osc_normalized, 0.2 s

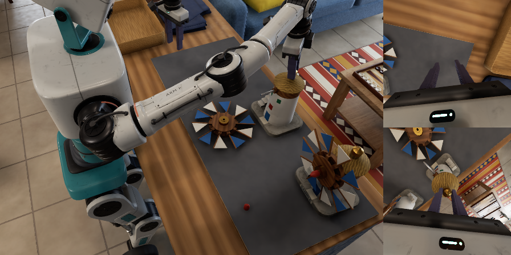R 674 -119 1081, 21 0 -98, 74 66 15, 28. L 410 300 980, 0 0 -100, -34 94 0, 50. Base. Camera 78 -693 1770, 23 56 -79, 92 -38 -1

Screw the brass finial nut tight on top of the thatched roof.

[0.000, 0.000, 0.000, 0.065, 0.007, -0.299, 0.61, 0.000, 0.000, 0.000, 0.000, 0.000, 0.000, 0.21, 0.000, 0.000, 0.000]
